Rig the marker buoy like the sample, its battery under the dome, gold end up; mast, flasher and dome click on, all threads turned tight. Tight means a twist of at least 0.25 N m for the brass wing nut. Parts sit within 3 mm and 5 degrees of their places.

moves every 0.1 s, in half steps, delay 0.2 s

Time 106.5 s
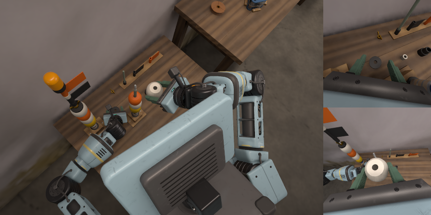C570 R510652317441571539555500584057e601650328 L467754332486571569598500519062e431708231

hold
hold
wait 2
R481500513
R460500525
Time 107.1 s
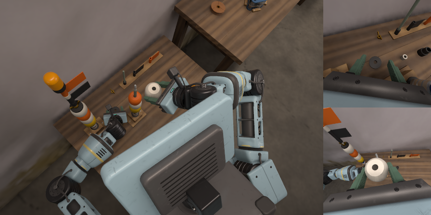C570 R509651316440570538554500584057e600650328 L467754332486571569598500519062e431708231

R443502536
R439504538
R448516532
R462530525502500500500
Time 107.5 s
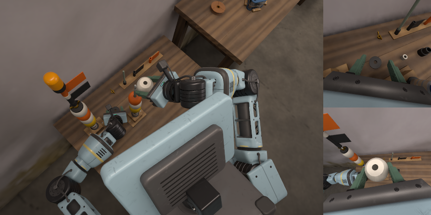C570 R500651322440571538554500584057e595650328 L467754332486571569598500519062e431708231

R481544515
R494552504
R500550500
R500546500e510518505
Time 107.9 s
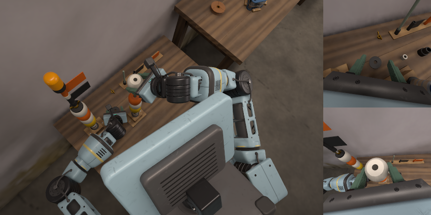C570 R493658327441571539554500584057e590654328 L467754332486571569598500519062e431708231

R500548500
R500554500
R500560500
R500562500
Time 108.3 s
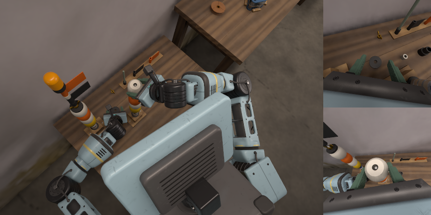C570 R493669327440570539554500584057e592659329 L467755332486571569598500519062e431709231

R502550500
R500534498500500500515
R500518498
hold
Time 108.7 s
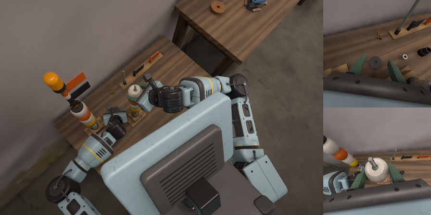C570 R493680327440570539554500584057e594666330 L467754332486571569598500519062e431708231

hold
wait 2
L500514504
L499530508
L497542510502500500500
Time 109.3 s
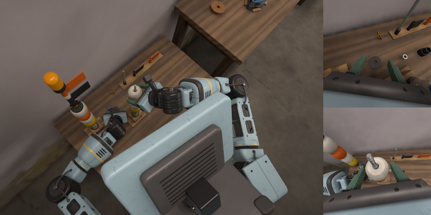C570 R493682327441570539554500584072e594667330 L467754332486571569598500519062e431708231

L495546510
L497540508
L499528508
L500516504
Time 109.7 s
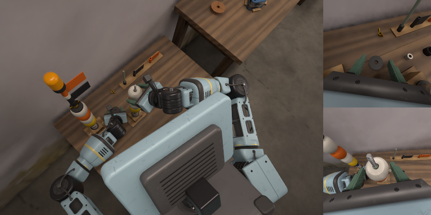C570 R493682327441570539554500584072e594667330 L467762334486571570598500519062e433712231

hold
hold
hold
L498498500500500500476
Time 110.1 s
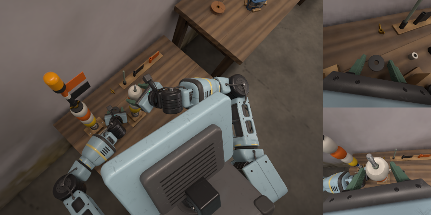C570 R493682327441570539554500584072e594667330 L467766335486570570598500519062e435714232

hold
hold
hold
hold
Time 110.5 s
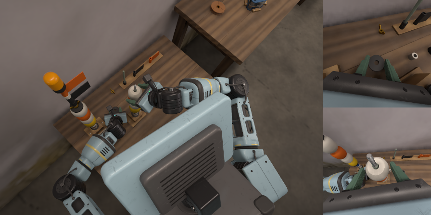C570 R493682327441570539554500584072e594667330 L467766335486570570598500519042e435713232

L500500500500500500495
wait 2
R519490489 L502474500
R540480479 L505448492500498500500
R566478481 L516430467
R583490492 L530430440498498500500
R585510520498500500500 L535428428
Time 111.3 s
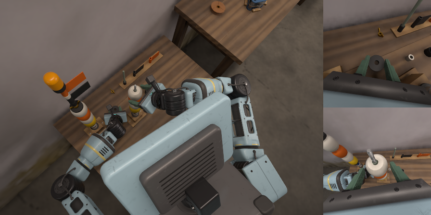C570 R496680325441570539554500584072e597666331 L467762335486570570598500519041e433711232

R579532548 L535426426500498500500
R565544567 L533422430500496500500e479472486
R551542572 L529414436
R536532561 L526408446498506500500
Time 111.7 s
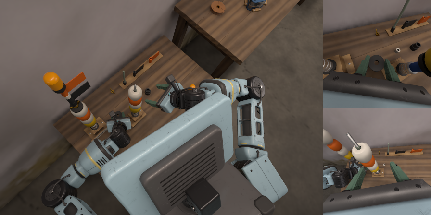C570 R514681328440570538554500584072e615669330 L474745320485570569598500521041e427707227

R521524544 L521404455498518498500
R510514525 L514396469500526498500
R507508515 L510390479500532500500
L507388490500532500500
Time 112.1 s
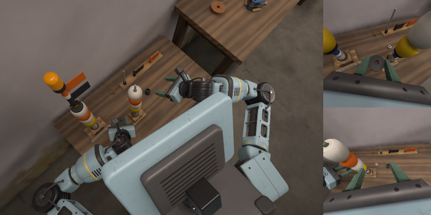C570 R523688341440571538554500584072e628674327 L479726308489571570599500516041e423699225

L504388500500532500500
L506388506500532498500
L511390509500532498500
L517392509500522500500
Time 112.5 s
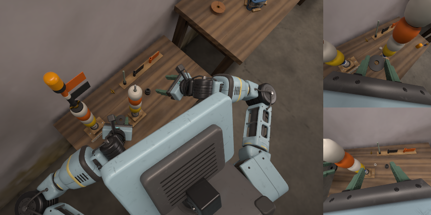C570 R524689342440571538554500584072e629675327 L481706305503571571600500496041e418685223

L523392514
L529394516500494500500
L533398518500484500500
L537404521500480500500
